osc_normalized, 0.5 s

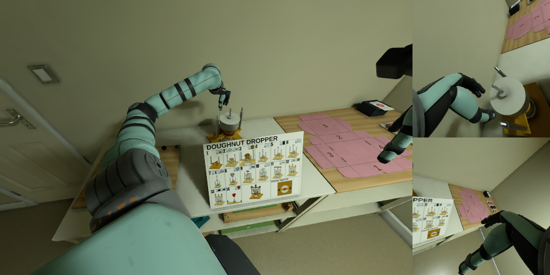R 407 10 482, 0 0 -100, 100 0 0, 81, tips 13 -10 103, 18 89 104, 3 90 105. L 505 509 290, 2 2 -100, -94 -35 -2, 39, tips 12 -13 105, 18 -65 105, 4 -65 105. Base. Head 52 41. Camera 74 68 654, 42 59 -69, 79 -61 -4

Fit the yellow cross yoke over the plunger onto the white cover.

[-0.005, 0.000, 0.001, 0.000, 0.000, 0.000, -1.00, 0.000, 0.000, 0.000, 0.000, 0.000, 0.000, 0.000, 0.000, 0.000, -0.732, 0.160, 0.006, -0.003, -0.003, 0.279, 0.02, 0.000, 0.000, 0.000, 0.000, 0.000, 0.000, 0.000, 0.000, 0.000, 0.000, 0.000, 0.000, 0.000, 0.000]
